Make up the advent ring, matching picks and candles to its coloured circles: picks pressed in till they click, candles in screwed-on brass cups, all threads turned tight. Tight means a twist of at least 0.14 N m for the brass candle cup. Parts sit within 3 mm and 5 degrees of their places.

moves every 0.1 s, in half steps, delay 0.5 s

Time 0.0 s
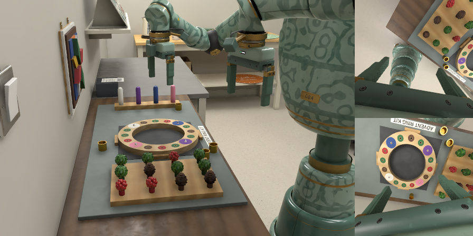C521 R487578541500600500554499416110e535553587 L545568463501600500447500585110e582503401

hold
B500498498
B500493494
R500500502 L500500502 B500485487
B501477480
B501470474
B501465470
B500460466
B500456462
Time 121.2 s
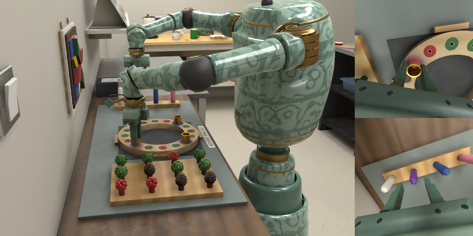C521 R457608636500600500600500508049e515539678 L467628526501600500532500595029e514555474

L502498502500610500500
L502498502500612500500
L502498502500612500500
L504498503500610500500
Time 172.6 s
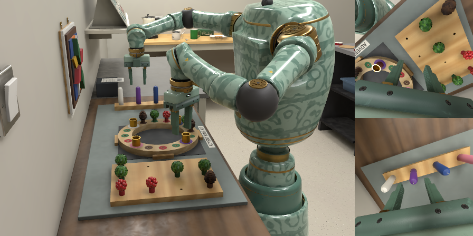C521 R457608636500600500600500508049e515539678 L504605495501600501435501424048e545561438

L499572496
L500554500
L500530502
hold
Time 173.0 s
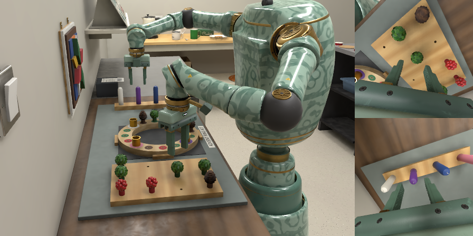C521 R457608636500600500600500508049e515539678 L502615479501600501435501424048e557565433

hold
hold
hold
L502500500500502500460
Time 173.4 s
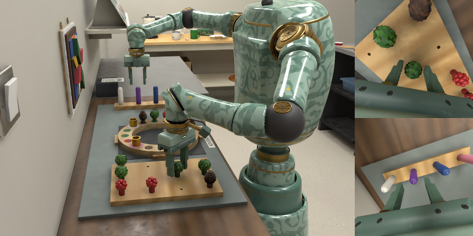C521 R457608636500600500600500508049e515539678 L501629477501600501435501424048e560572434

L502500500500502500460
L502498500500500500460
L500498500500500500490
L500494500500500500490
L500466500500500500490
L503438507
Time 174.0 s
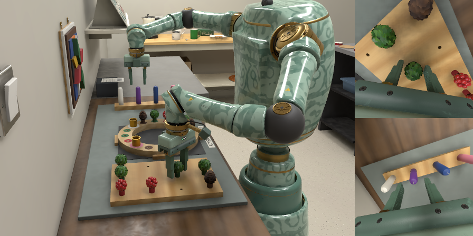C521 R457608636500600500600500508049e515539678 L501630478501600501435501424046e560573435

L509438543500506500500
L518452581500514500500
L519466604500524500500
L520476610500530498500
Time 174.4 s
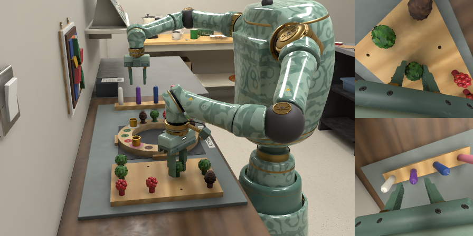C521 R457608636500600500600500508049e515539678 L501629478501600501434501425034e560573434

L522480611500532498500
L522482611502532500500
L522486611502532500500
L522490611500532500500
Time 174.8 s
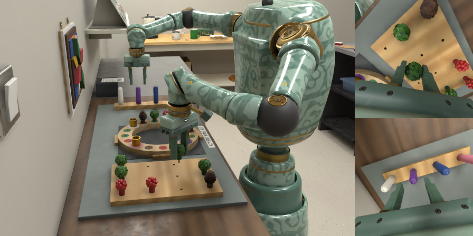C521 R457608636500600500600500508049e515539678 L503618486500600500431500428034e555568435

L522496611500532500500
L522504609502532500500e446520591
L517526594502526500500
L514544570502518500500
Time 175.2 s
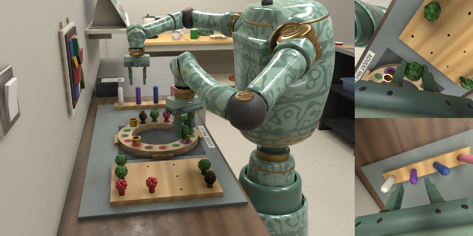C521 R457608636500600500600500508049e515539678 L508613510500600500416500446034e539569445

L508544539502510500500
L504536511
L500520498
L500506498
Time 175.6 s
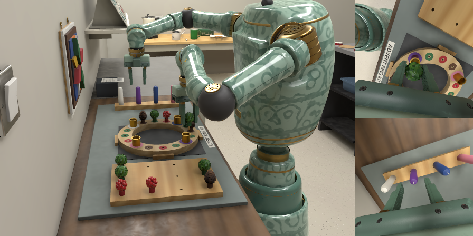C521 R457608636500600500600500508049e515539678 L512612534500600500405500468034e524571464

hold
hold
L500506500
L500514500500502500500
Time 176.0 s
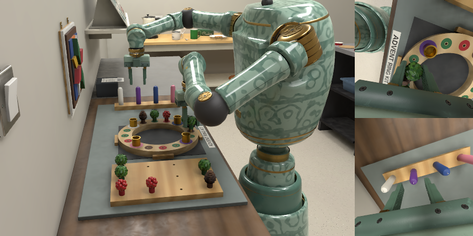C521 R457608636500600500600500508049e515539678 L514621544500600500403500477034e524579473

L502522500
L502526500
L500526498
L500524498
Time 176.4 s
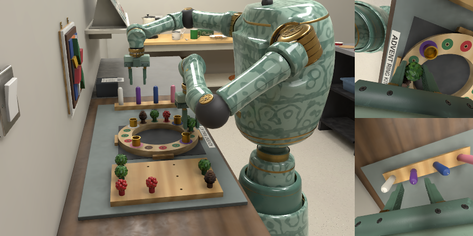C521 R457608636500600500600500508049e515539678 L514622544500600501403500476034e524580473

L500516498
L500514498
L500504498
L500496498e497500504
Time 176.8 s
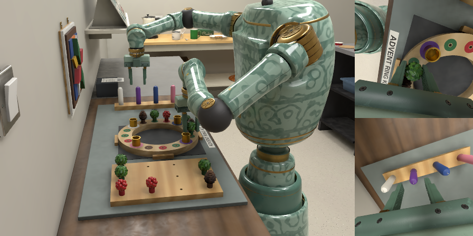C521 R457608636500600500600500508049e515539678 L514626544500600501403501477034e527583473

L500494500498500500500e497500504
hold
hold
hold
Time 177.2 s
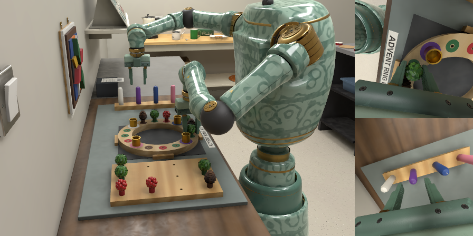C521 R457608636500600500600500508049e515539678 L514627544500600501403500477034e528585473

L500494500500500500514
hold
hold
hold
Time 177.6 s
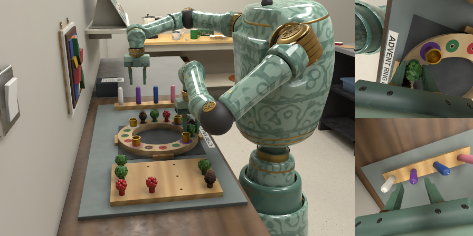C521 R457608636500600500600500508049e515539678 L514627544501600500403501477034e527585473

L502494498
L502462500
L498426498
L486410487500496500500
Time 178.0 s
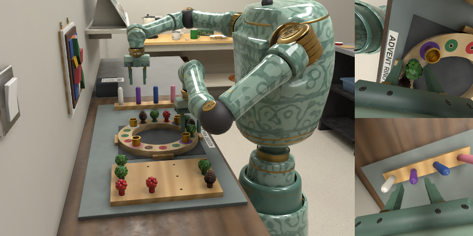C521 R457608636500600500600500508049e515539678 L514627544501600500403501477048e527584473

L473412472500490500500
L455430454500484500500
L439450438500478498500e509462455
L431470428500476498500
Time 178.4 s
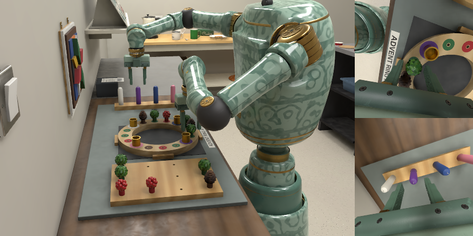C521 R457608636500600500600500508049e515539678 L514621544500600500403501477048e525582473

L428482425500476500500
L426488425500478502500
L426490425500478502500
L428490424498476500500
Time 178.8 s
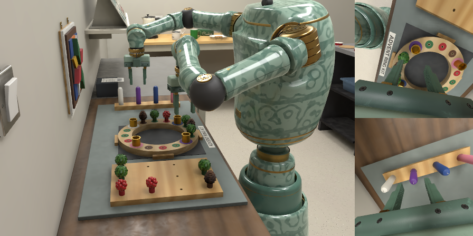C521 R457608636500600500600500508049e515539678 L506605536500600500405500469048e520565467

L428490424498476500500
L426492425500476502500
L428500425500478502500
L429518428500478502500
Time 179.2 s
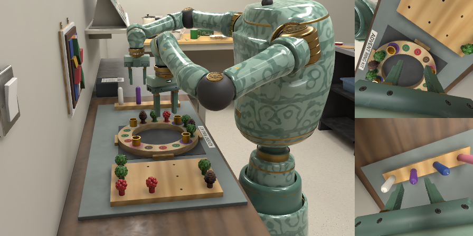C521 R457608636500600500600500508049e515539678 L490601520501600501412501452048e524562459

L434540435498476502500
L448566448498476502500
L463586464498478502500
L478594479500482502500
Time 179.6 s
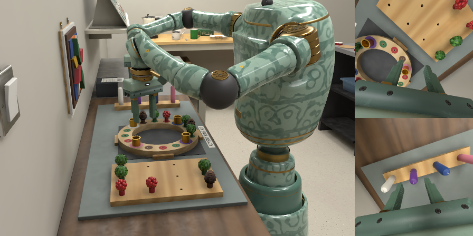C521 R457608636500600500600500508049e515539678 L474599504501600501422502437048e526560455

L489592492500488502500
L496576497497494504500
L500558502
L502532502500500502500
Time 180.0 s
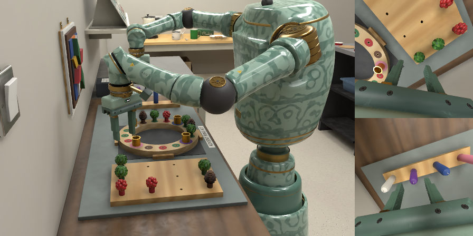C521 R457608636500600500600500508049e515539678 L461610491502600501434502425048e525564458

hold
hold
hold
hold
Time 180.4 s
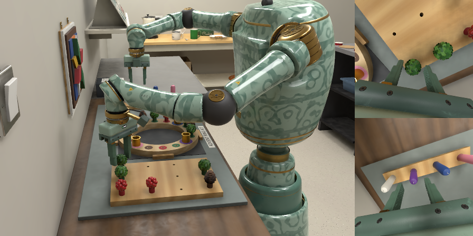C521 R457608636500600500600500508049e515539678 L459627489501600500440501420048e526573462

L502500500500500500460
L502500500500500500460
L500498500500500500466
hold
L500494500
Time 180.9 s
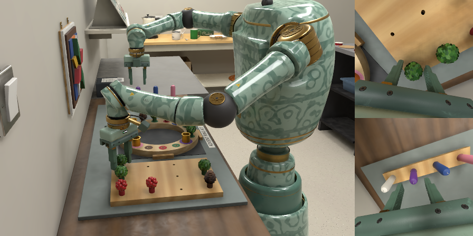C521 R457608636500600500600500508049e515539678 L459630489500600500440501420048e527575463

L502466500
L500438508500496500500
L499442543500480500500
L495462583500460500500
L492478605500452500500
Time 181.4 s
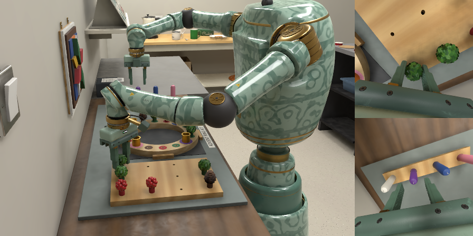C521 R457608636500600500600500508049e515539678 L459630489500600500440501420034e527575463

L493488609500450498500
L493494609500450498500
L493496609500450500500
L493498609500450502500
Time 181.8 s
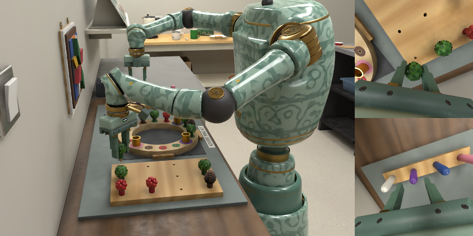C521 R457608636500600500600500508049e515539678 L459621493500600501446501416034e525571463

L493498609500450502500
L493498609502452500500
L493500609502452500500
L493504601500450502500
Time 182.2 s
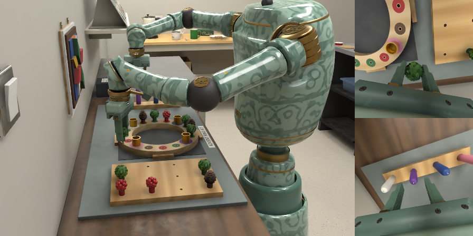C521 R457608636500600500600500508049e515539678 L457617516501600500480500402034e517568476

L496510589500454502500
L497518553500472502500
L499524516500490502500
L500518498502498500500
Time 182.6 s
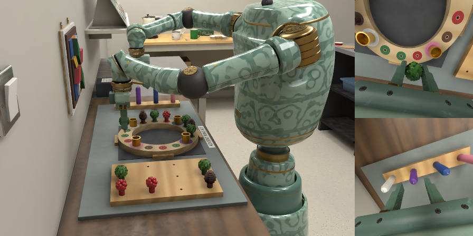C521 R457608636500600500600500508049e515539678 L456617539501600500517500401034e512565494

hold
L500500500
hold
hold
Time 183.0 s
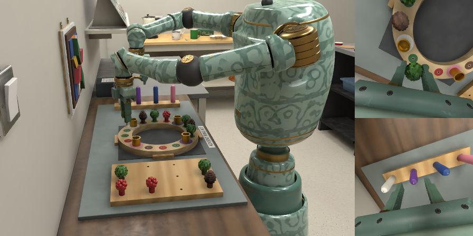C521 R457608637500600500600500508049e515539678 L455620557501600500546499411034e512562513

L502504500500502500500
L502512500
L502522500500502502500
L500526500
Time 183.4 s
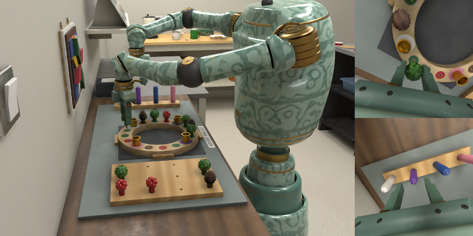C521 R457608636500600500600500508049e515539678 L455622557501600500547500411034e512563513

L500526500
L500522500
L500514500
hold
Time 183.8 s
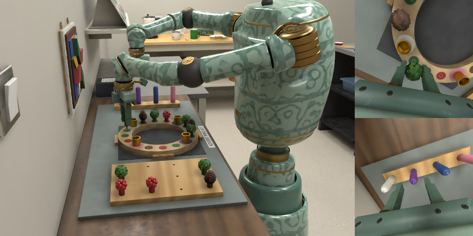C521 R457608636500600500600500508049e515539678 L455623557501600500546500411034e512564514

L500504500
L500494500
L500492500
hold
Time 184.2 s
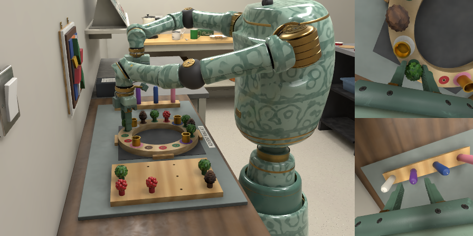C521 R457607636500600500600500508049e515539678 L455628558500600500545500411034e513565516

hold
hold
L500494500502500500514
hold
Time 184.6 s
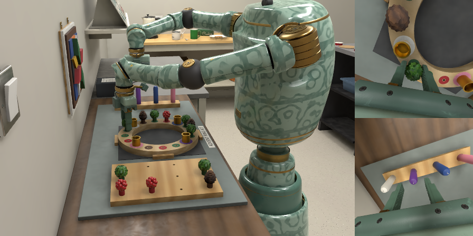C521 R457608636500600500600500508049e515539678 L455628558500600500545500411034e513566515

hold
hold
L500494498
L502462498
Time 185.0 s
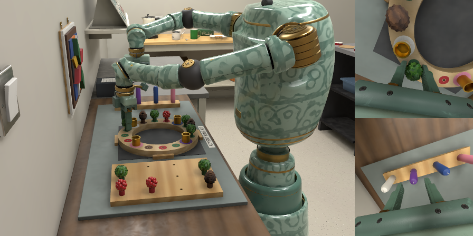C521 R457608636500600500600500508049e515539678 L455628558500600500545500411034e513566515

L503424496
L503408478500498498500
L506410452500496498500
L508430422500494500500
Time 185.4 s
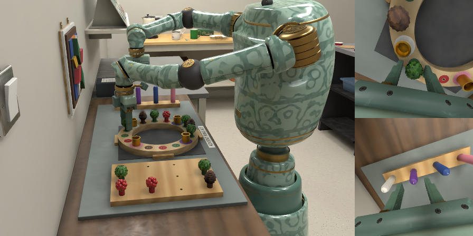C521 R457608636500600500600500508049e515539678 L454627558500600501545501411048e513565514

L511452400498494500500
L511472390498494498500
L512482386500492498500
L512490386500492498500
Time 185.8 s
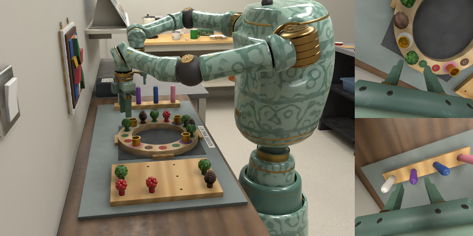C521 R457608636500600500600500508049e515539678 L455611554500600501546501411048e511561509

L512492384500492498500
L512492384500492498500
L512492384498492498500
L512494386498492498500
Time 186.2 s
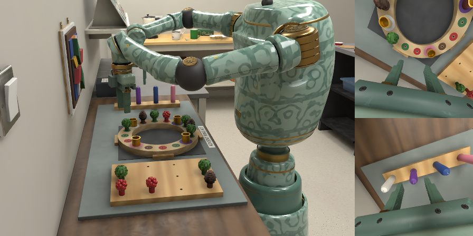C521 R457608636500600500600500508049e515539678 L456602533499600500550501413048e511559489

L511498388500492500500
L513514390500494500500
L512532396500494500500
L508562414498492500500
